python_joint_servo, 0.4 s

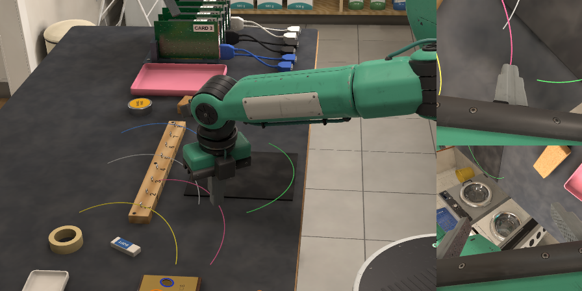R joints 92 76 -82 82 -44 97 -165, 536 -467 252, -9 72 -69, -7 -69 -72, 110. L joints 93 11 -108 68 -76 69 -41, 693 3 42, 0 -12 -99, -100 7 -1, 0. Torso joints 568. Camera 1158 991 795, -37 -78 -51, -89 46 -5
right.servo_j([1.605, 1.327, -1.430, 1.435, -0.766, 1.700, -2.873])
right.gripper.move(0.110)
left.servo_j([1.626, 0.200, -1.888, 1.185, -1.327, 1.211, -0.707])
left.gripper.move(0.000)
torso.move(0.568)

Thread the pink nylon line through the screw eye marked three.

left.servo_j([1.621, 0.166, -1.888, 1.147, -1.328, 1.219, -0.710])
